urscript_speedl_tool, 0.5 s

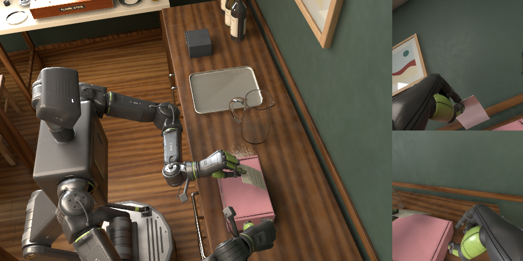R 123 1088 465, -5 79 61, 99 -5 14, 17, tips 15 24 124, 15 69 125, 7 44 74, -10 41 66, -21 39 59. L 87 1056 626, 90 43 -3, -43 89 -15, 0, tips 16 -40 124, 17 -51 125, 6 -44 66, -10 -41 59, -22 -40 54. Base. Camera 1243, -5 80 60, 100 6 0

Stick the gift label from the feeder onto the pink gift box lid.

speedl(in_tool([0.043, 0.008, 0.057, 0.00, 0.00, 0.00]), a=5) # right
rq_move(208) # right
set_thumb([0.000, 0.000, 0.000]) # right
set_index([0.000, 0.000, 0.000]) # right
set_middle([0.000, 0.000, 0.000]) # right
set_ring([0.000, 0.000, 0.000]) # right
set_little([0.000, 0.000, 0.000]) # right
speedl(in_tool([-0.018, 0.054, 0.003, -0.08, -0.06, 0.09]), a=5) # left
rq_move(255) # left
set_thumb([0.000, 0.000, 0.000]) # left
set_index([0.000, 0.000, 0.000]) # left
set_middle([0.000, 0.000, 0.000]) # left
set_ring([0.000, 0.000, 0.000]) # left
set_little([0.000, 0.000, 0.000]) # left
set_base([0.000, 0.000, 0.000])
